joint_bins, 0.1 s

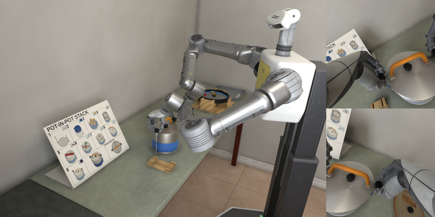R joints 88 49 -105 119 -133 81 -38, 532 -171 150, 9 11 -99, 79 -62 0, 17, tips 16 34 134, 26 69 136, 6 66 135, -11 43 68. L joints 57 36 -73 110 31 -66 72, 614 -12 149, -5 -11 -99, -93 36 1, 17, tips 16 -34 134, 25 -66 135, 6 -68 135, -11 -43 68. Torso joints 791. Base. Camera 439 1290 822, 10 -92 -39, -99 -13 4

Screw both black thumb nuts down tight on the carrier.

123 119 136 112 147 146 153 6 128 128 128 128 128 128 128 128 128 128 128 127 139 133 121 121 163 153 80 6 128 128 128 128 128 128 128 128 128 128 128 128 128 128 128 128
